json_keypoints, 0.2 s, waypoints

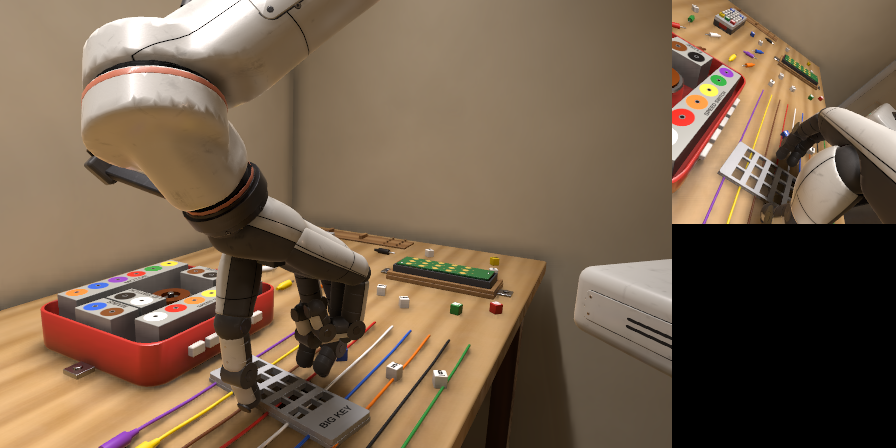R 192 531 33, 1 -2 -100, 52 -85 2, 68, tips 21 22 176, 34 111 178, 9 111 178, -14 57 94, -30 55 85. Base. Camera -249 635 281, 92 -32 -21, -32 -95 3
{"arm": {"points": [190.0, 533.0, 152.9, 168.8, 568.6, 32.0, 214.6, 493.8, 33.8], "thumb": [21.3, 21.9, 176.4], "index": [33.5, 110.6, 177.8], "middle": [9.2, 111.3, 177.6], "ring": [-13.7, 57.1, 94.1], "little": [-30.2, 55.4, 85.0]}, "base": [0.0, 0.0, 0.000]}

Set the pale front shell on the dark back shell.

{"arm": {"points": [189.5, 532.0, 152.9, 168.1, 567.7, 32.0, 214.1, 492.7, 33.8], "thumb": [21.4, 21.3, 176.9], "index": [33.6, 110.7, 177.8], "middle": [9.2, 111.5, 177.7], "ring": [-14.2, 57.1, 94.0], "little": [-29.9, 55.8, 84.7]}, "base": [-0.2, 0.1, 0.000]}
